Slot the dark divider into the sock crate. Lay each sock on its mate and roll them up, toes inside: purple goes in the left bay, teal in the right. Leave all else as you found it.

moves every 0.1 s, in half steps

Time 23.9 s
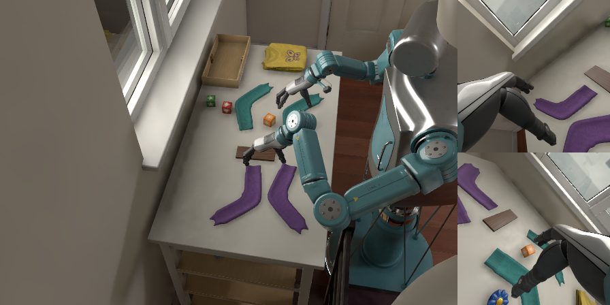C550 R544823575500600500400500506096t515488623i521606624m504606625e629806598 L511800489500600500600500494096t515512623i521394624m504394625e552770418

Lm500501500
R496496498500496502500t500506501i500494501m500494500 L499500494500504500500t500494501i500506501m500506500
R492490497498492504500t500511501i500489501m500488500 L497502486500510500500t500489501i500511501m500512500
R481480494497484506500t500511501i500488501m500488500 L494504474500518500500t500488501i500512501m500512500
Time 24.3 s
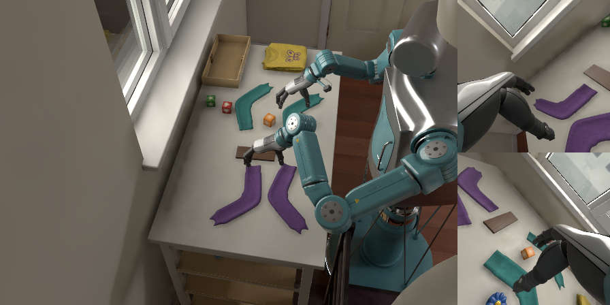C550 R543821574498600499400498502086t515496624i521597626m504598625e629806598 L511800487500600500599500489086t515504624i521403626m504402625e553770416

R471470493497474508500t500512500i500488500m500488500 L492506461500528500500t500497500i500501500m499500500
R465464489495466511500t500512500i500489500m500488500 L491506451500534500500t500486501i500508501m500503500
R461460488495464512500t500512500i500489500m500488500 L491508445500538500500t500497500i500502500m500503500
R461460490493464513500t500512500i500489500m500488500 L489508445502540500500t500498500
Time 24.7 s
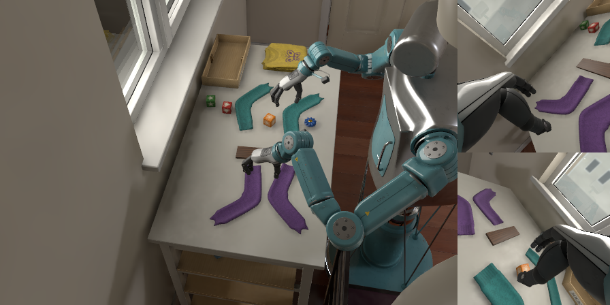C550 R536814572492600495402491481061t515509624i521584626m504585625e623803603 L509801478500600500595500467072t515494625i521409626m504406625e558769403

R461460490493464513500t500511500i500489500m500488500 L489508445502538500500t500499500i500499500
R461460488493464513500t500510500i500488500m500488500 L489508443500538500500t500483499i500509500m500505499
R459460488493464515500t500509500i500494500m500495500 L489506443500540500500t500501500i500501500m500502500
R459460488493464515500t500503500i500495500m500495500 L489508445500540500500t500496500i500503500m500504500
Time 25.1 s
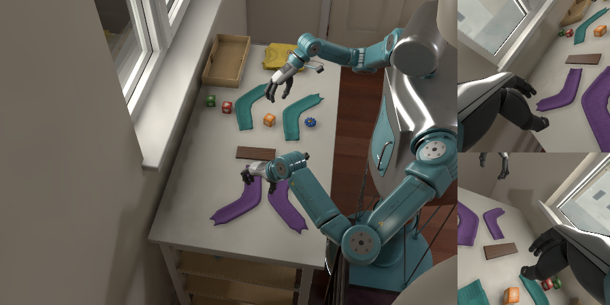C550 R526805569484598486414479453034t515522625i521571626m504571625e614798606 L507803465500600500579500439063t515490625i521412626m504410625e565767391

R461460490495464512500t500503500 L489508445500538500500t500510499i500496499m500499500
R461460490495464512500t500502499i500496499m500498499 L489508445500538500500t500506499m500499500
R459460490495464512500t501511498i500492498m500496499 L489508445500540500500
R463464489495468512500t500502500i500498500m500499500 L489508445500540500500
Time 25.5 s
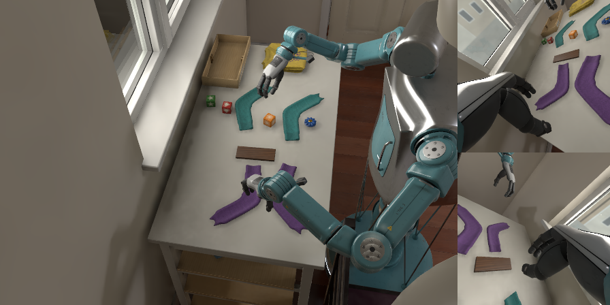C550 R517796566480595478432470433023t516528623i521564624m504567625e603794607 L505805453500600501558501419071t515496624i521410625m504410625e570765385

R469470491495472511500t500507499i500496500m500497500 L489508445500540502500
R479480494497482506500t499496501i500504501m500501501 L491508445500540502500
R490490497498490502500 L491508445500540500500
Rt500496501m500502500 L489508445500540500500
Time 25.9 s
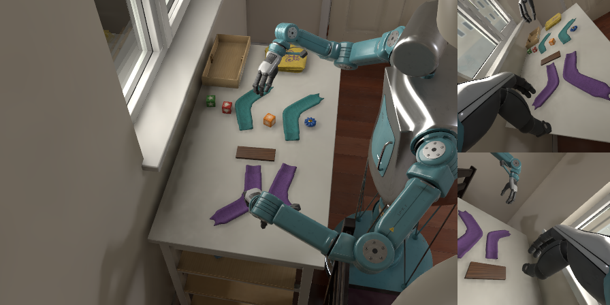C550 R514792565479594473441466426026t515526624i521567625m504568626e596791606 L502806441500600502533502405072t515496624i521409625m504410625e571764384

L489508445498540500500
L489508445498538500500
L489506449498536500500
L490506459498530500500
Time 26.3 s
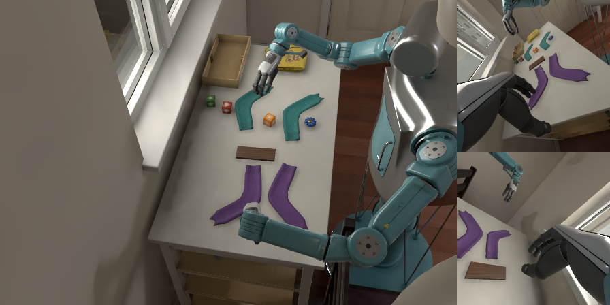C550 R514792565479594473441466426028t515525624i521568625m504568625e596791606 L500808431500600501509501400072t515497624i521409625m504410625e567764388

L493504472500522500500
L497502484500512500500
hold
hold
hold
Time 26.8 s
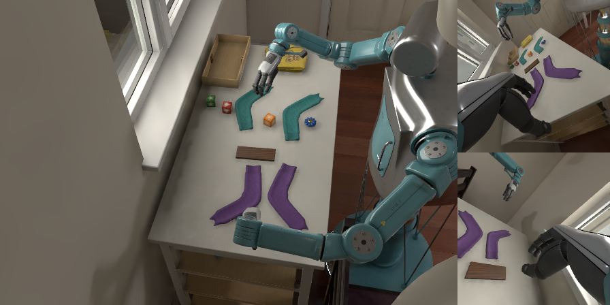C550 R514792565479594473441466427028t515525624i521568625m504568625e596791606 L500808427500600502498502400072t515497624i521409625m504410625e564763391

B500499500
B500494499
B501485497
B502475494
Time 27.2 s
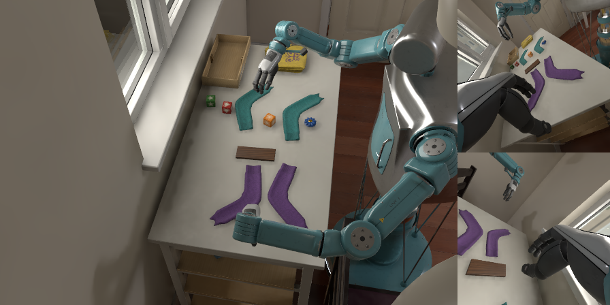C550 R514792569479594474441466427028t515525624i521568625m504568625e597791609 L499808432500600502498502400072t515497624i521409625m504410625e564763394

B502465492
B502456491
B503449490
B503443488
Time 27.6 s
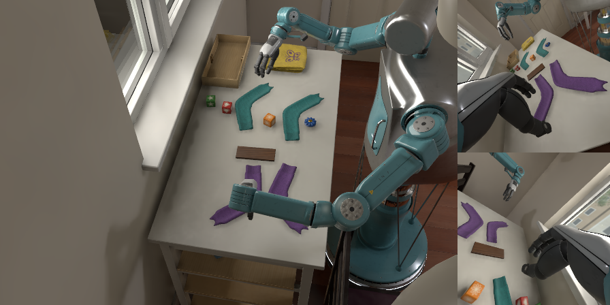C550 R517792594478594474439466429028t515525624i521568625m504568625e600791629 L498808456500600502495502400072t515497624i521409625m504410625e561763414

B503438487
B503435487
B503434486
B503434486
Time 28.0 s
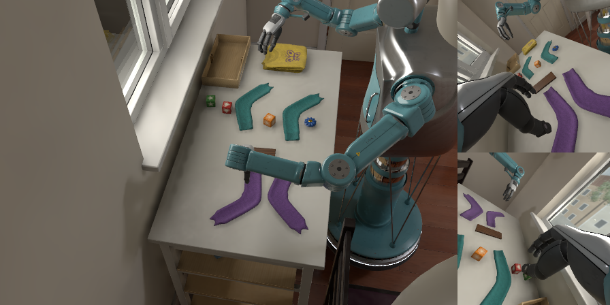C550 R522792628477594475436466431028t515525624i521568625m504568625e606791659 L497808492500600501491501400072t515497624i521409625m504410625e559763446

B503436487
B503439487
B503443488
B503449489
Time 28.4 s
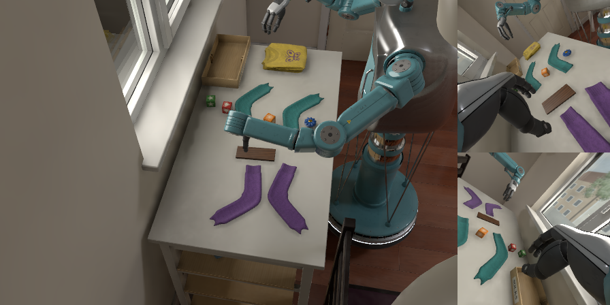C550 R527792659476594476433466434028t515525624i521568625m504568625e613791687 L497808524501600501487501401072t515497624i521409625m504410625e557763477

B502456491
B502464493
B501473494
B501483496
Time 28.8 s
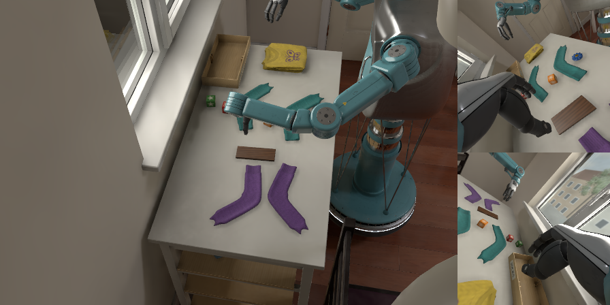C550 R531792677476594476432466435028t515525624i521568625m504568625e618791705 L498808542501600501485501401072t515497624i521409625m504410625e557763495

hold
hold
hold
hold
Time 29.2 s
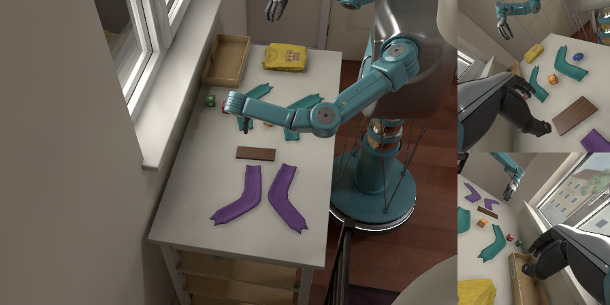C550 R531792676476594477432466435028t515525624i521568625m504568625e618791706 L498808542501600501485502401072t515497624i521409625m504410625e557763497

hold
hold
hold
hold
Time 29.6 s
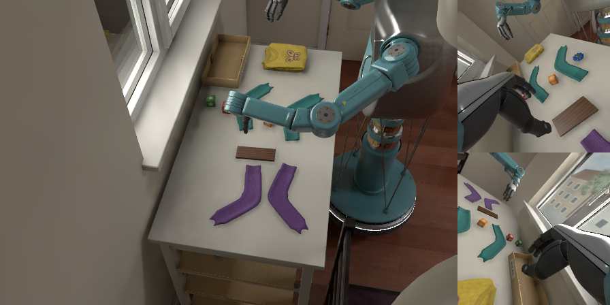C550 R531792677476594477432466435028t515525624i521568625m504568625e618791706 L498808542501600501485502401072t515497624i521409625m504410625e557763497

R500508500e503504506 L500508500e500518504
R498524500e503514512 L500524500e499542506
R498540500e503528514 L500540500e499562506
R498550500500500498500e505536514 L498550502500500498500e497570506
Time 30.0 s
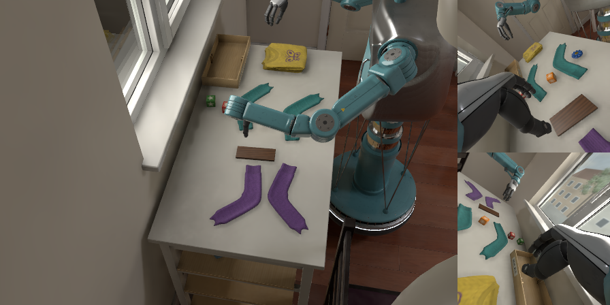C550 R531799677476594477431466435028t515525624i521568625m504568625e619794708 L498815542501600501484502401072t515497624i521409625m504410625e557771498

R500554500e507540513 L498554502e497570506
R500548500e505540512 L500548500e498564500
R500544500e503538512 L500544500e498560498
R500540500e501538512 L500540500e498556496
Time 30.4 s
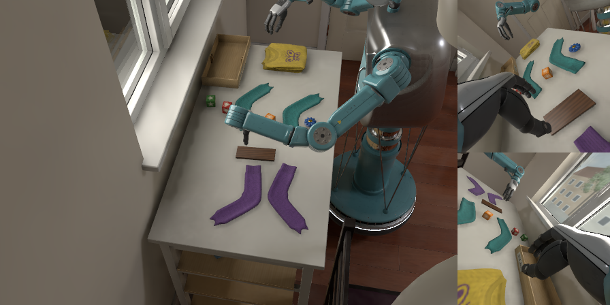C550 R531809677476594477431467435028t515525624i521568625m504568625e620802711 L498825542501600501485502401072t515497624i521409625m504410625e556785499

R500542500e501538512 L500540500e498556496
R500540500e503538512 L500540498e498558498
R502540500e503536514 L500540500e498558498
R502534500e501532516 L500536500e496556498
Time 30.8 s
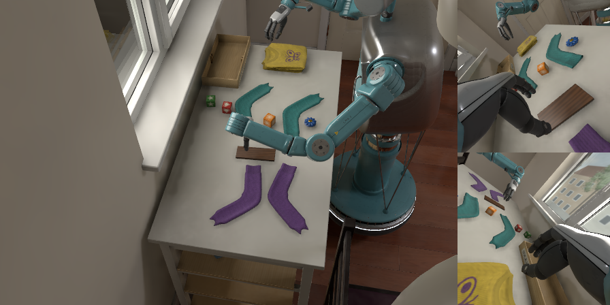C550 R531818677476594477431467435028t515525624i521568625m504568625e620810713 L498834542501600501485502401072t515497624i521409625m504410625e556797498

R500522500500500502500e500526518 L500522500e496550496
Re501510514 L502508500500500502500e498530500
L502500500
R502498500
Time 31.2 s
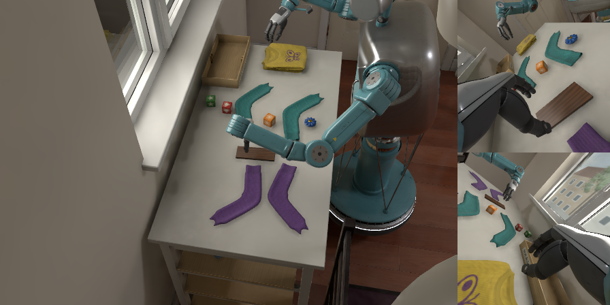C550 R531819677475594477432466435028t515525624i521568625m504568625e620813716 L498835542500600501485501401072t515497624i521409625m504410625e555804498

hold
hold
L500512502
L500526502
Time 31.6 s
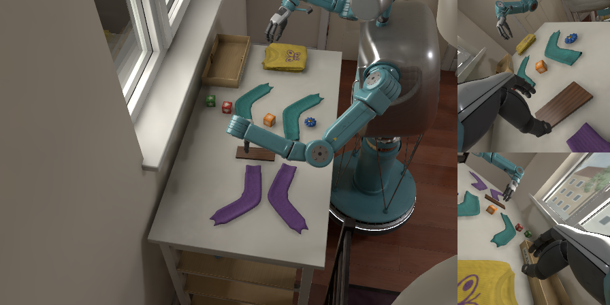C550 R531819677475594477432466435028t515525624i521568625m504568625e621813716 L498837542500600501485501401072t515497624i521409625m504410625e555804498

L502544504
L503554506
L503546506
L502532504
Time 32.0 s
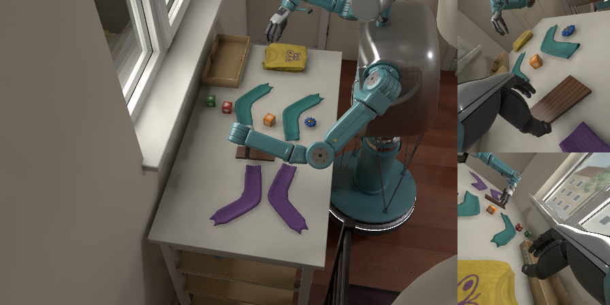C550 R531819677476594477432466435028t515525624i521568625m504568625e621813716 L498846543501600501485502401072t515497624i521409625m504410625e557808499

L500516500
L500506500
hold
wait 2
L500504500
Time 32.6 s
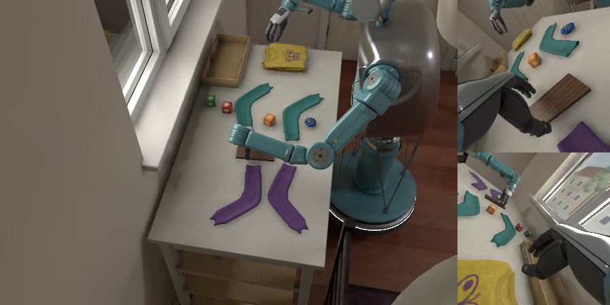C550 R531819677476594477432466435028t515525624i521568625m504568625e621813716 L498848544500600501485501401072t515497624i521409625m504410625e557809499

L498508500
L498512500
L498512500
L500512500
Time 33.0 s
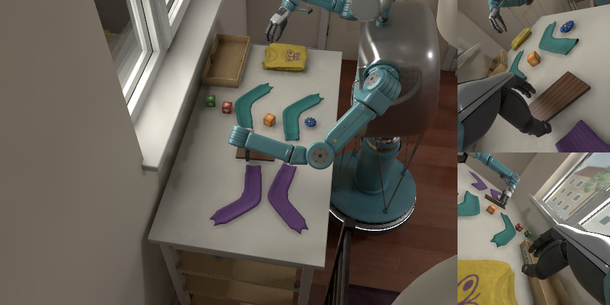C550 R531819677476594477432466435028t515525624i521568625m504568625e621813716 L498850544500600501485501401072t515497624i521409625m504410625e557809500

L500512500
L500512500
L500512500
L502512498
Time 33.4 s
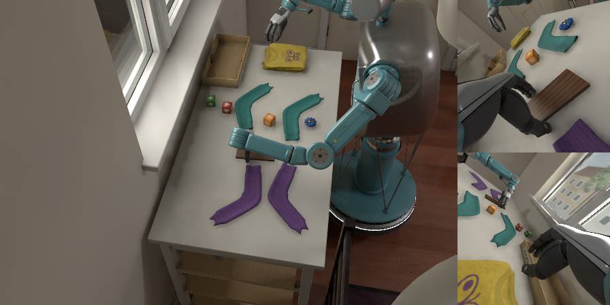C550 R531819677476594477432466435028t515525624i521568625m504568625e621813716 L498852544500600501485501401072t515497624i521409625m504410625e558810500

L500500500
L500500498
hold
hold
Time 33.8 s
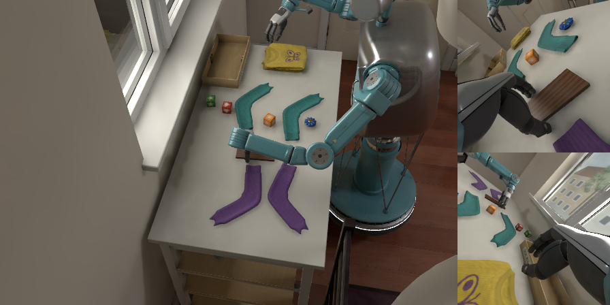C550 R531819677476594477432466435028t515525624i521568625m504568625e621813716 L498852544500600501485501401072t515497624i521409625m504410625e558810500

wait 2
Lt500495500i500504500m500503500
Lt500493500i500506500m500505500
Li500506500m500505500
Lt500494500i500506500m500505500
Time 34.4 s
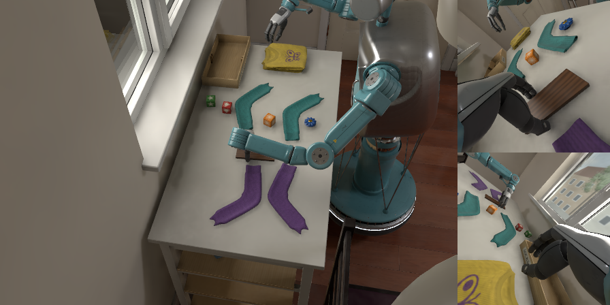C550 R531819677476594477432466435028t515525624i521568625m504568625e621813716 L498852543500600501485501401063t515492624i521415625m504414625e558810500

Lt500494500i500506500m500505500
Li500505500m500505500
Lt500500501i500500501m500505500
Lt500499500i500501500m500500501
Lt500494500i500503500m500501500
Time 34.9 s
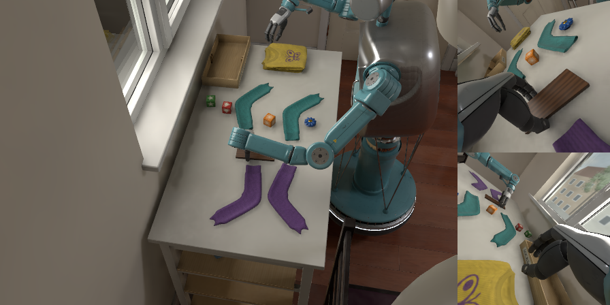C550 R531819677476594477432466435028t515525624i521568625m504568625e621813716 L498852543500600501485501401056t515490624i521418626m504419625e558810500

Lt500489499i500507499m500502499
R498498498 L500500500t501486499i500508499m500503499
R493492493498494504500 L500494500
R487484485497488510500 L500484502t501487499i500508499m500505499
R478474474495480516500 L501460512
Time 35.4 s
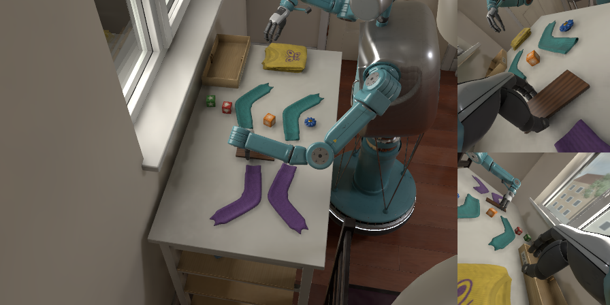C550 R530818675473593475436463433028t515525624i521568625m504568625e619814715 L498851544500600501484501401054t515488624i521420625m504419625e557809500

R471466467494474521500 L500438524
R467462465492472523500 L499420536m500504500
R467464465492472523500 L500414548504500500500
R467464465492472523500 L500426566512498499500
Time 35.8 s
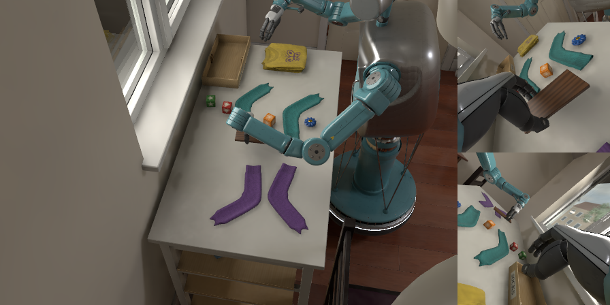C550 R522809666464585462460449424028t515525624i521568625m504568625e608815710 L498833553500600503485503401054t515488624i521420625m504419625e554806502

R467462465492470523500 L499446580520494498500
R464464463492472523500 L500462592526492500500
R464464463492472523500 L501470598532492499500
R465464465492472523500 L501472600534490499500
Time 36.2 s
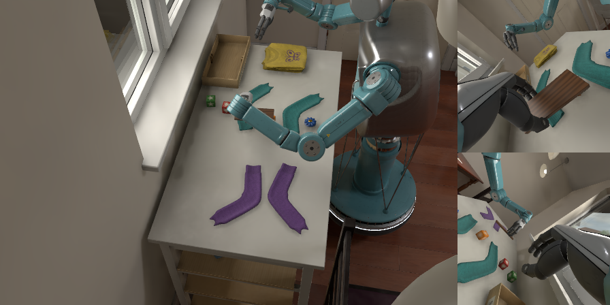C550 R514801658460576449486440421028t515525624i521568625m504568625e596814704 L498825573500597523490523403054t515488624i521420625m504419625e551808509

R465464465492472523500 L501474600532490499500
R469468469494476521500 L501474600532490499500
R476472474495480516500 L501476600534490499500
R487484485497488510500 L501474600534490501500
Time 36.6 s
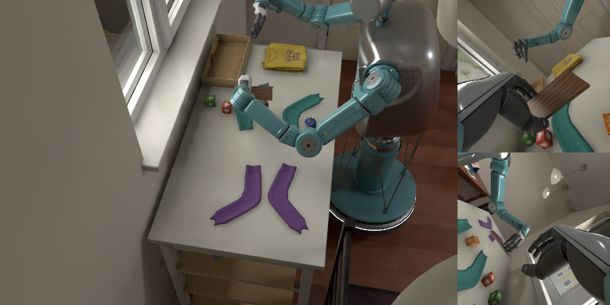C550 R508794651460568439508436423028t515525624i521568625m504568625e584809697 L498819596498589546498545411054t515488624i521420625m504419625e551814519

R493494495 L503476600532490499500
L503474600532490499500
L501476600532490499500
L501476600532490501500e509514553
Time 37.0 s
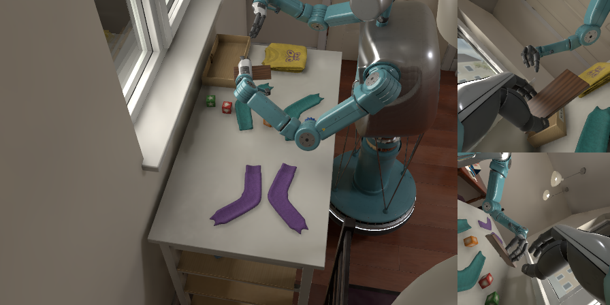C550 R508793651460568438509436424028t515525624i521568625m504568625e583808696 L498813618495576565504565424054t515488624i521420625m504419625e553819532

L503476596532492501500e501504538
L501482576524494500500e496498522
L501490550516494501500e495498514
R500500500 L500494524e499498506
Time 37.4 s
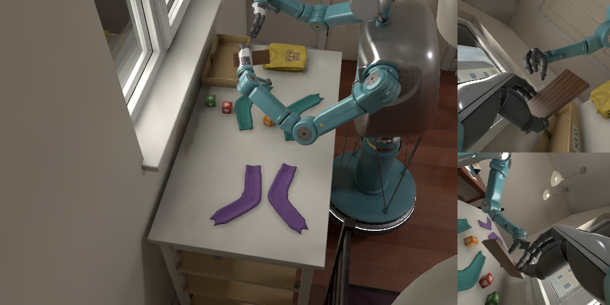C550 R508794651460568439509436424028t515525624i521568625m504568625e583809696 L498809633491565575507576435054t515488624i521420625m504419625e553819538

L501498508504500500500e500500502
L500500502502500500500
L500500500
hold
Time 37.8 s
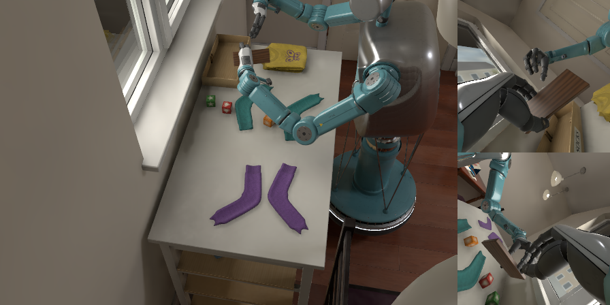C550 R508794651460568439509436424028t515525624i521568625m504568625e583809696 L498809634491564576507577436054t515488624i521420625m504419625e553820538

hold
hold
R503520486
R505540469498498500500
R506558455498498502500
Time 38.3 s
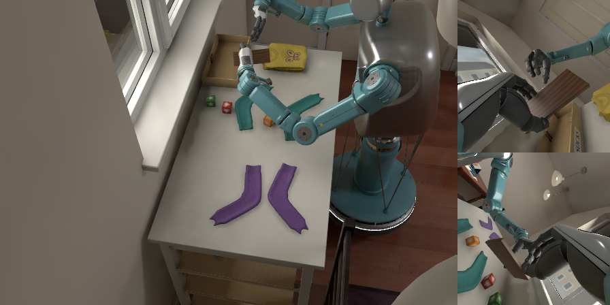C550 R508798648460568438509436424028t515525624i521568625m504568625e584812694 L498809633491564576507577436054t515488624i521420625m504419625e553820538

R508562453
R507548461
R504528476
R501512490
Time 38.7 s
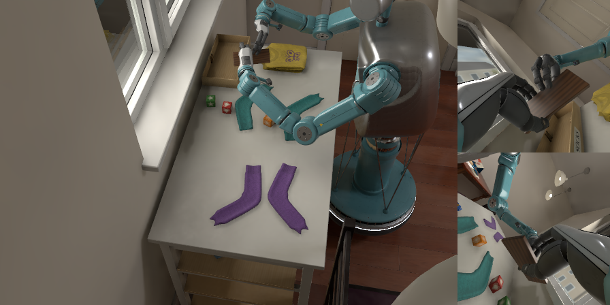C550 R509807641460567438510436424028t515525624i521568625m504568625e587818690 L498809633491564576507577436054t515488624i521420625m504419625e553820538

R500504498
hold
hold
Rt500506500i500495500m500495500
hold
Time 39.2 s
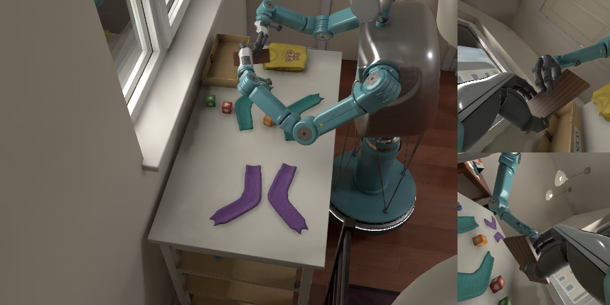C550 R509808640460567438510436424023t515528625i521566626m504566625e587818690 L498809633491564576507577436054t515488624i521420625m504419625e553820538

Rt500506500i500494500m500495500
Rt500505500i500494500m500495500
Rt500504500i500494500m500495500
Rt500505500i500494500m500495500
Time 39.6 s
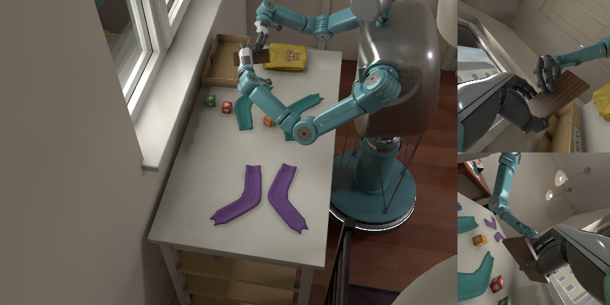C550 R509808640460567438510436424010t515534625i521559626m504560625e587818690 L498809633491564576507577436054t515488624i521420625m504419625e553820538

Rt500505500i500494500m500495500
Rt500505500i500498500m500495500
Rt500504498i500496498m500499499
Rt501511496i499492497m500498498
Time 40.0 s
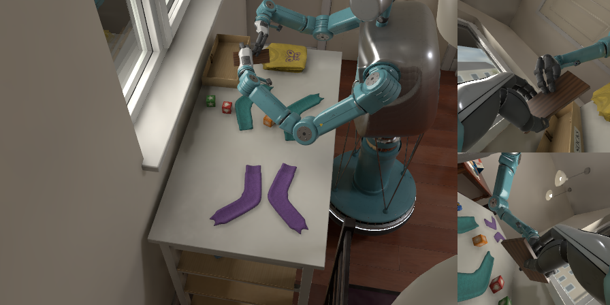C550 R509808640460567438510436424007t515535625i521557626m504558626e587818690 L498809633491564576507577436054t515488624i521420625m504419625e553820538

Rt502518493i499488495m500495497
Rt502518493i499487495
Rt502518493m500494497
Ri499487495
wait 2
Lt501493500i499504500m500502500
Lt500501500i500501500m500501500
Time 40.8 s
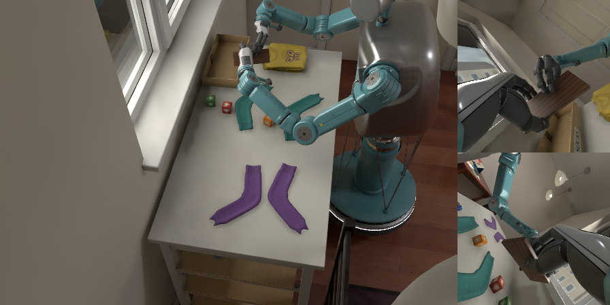C550 R509808640460567438510435424005t515537624i521556626m504558625e587818690 L498809634491564576507577436054t515489624i521420625m504419625e553820538

Li500499500m500499500
Lt500501500i500498500m500498500
Lt500502500i500497500m500497500
Lt500503500i500497500m500497500
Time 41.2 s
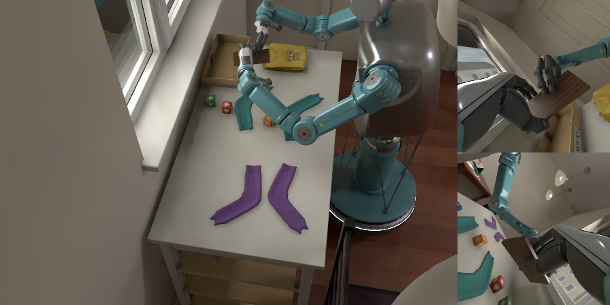C550 R509808640460567438510436424005t515537624i521556626m504558625e587818690 L498809633491564576507577436058t515490624i521417625m504417625e553820538

Lt500507500i500492500m500492500
hold
hold
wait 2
L500498498
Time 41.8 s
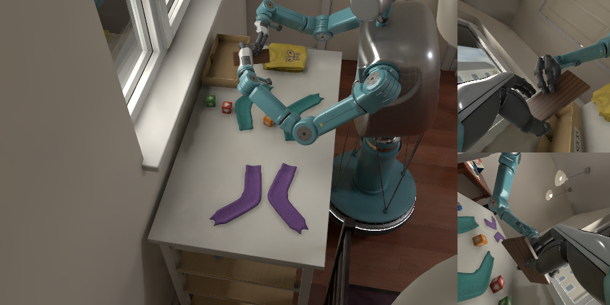C550 R509808640460567438510436424005t515537624i521556626m504558625e587818690 L498809633491564576507577436072t515497624i521410625m504410625e553820538

L501494492
L502484482
R496502504502502500500 L503476472
R489504515508506501500 L505470465498496498500
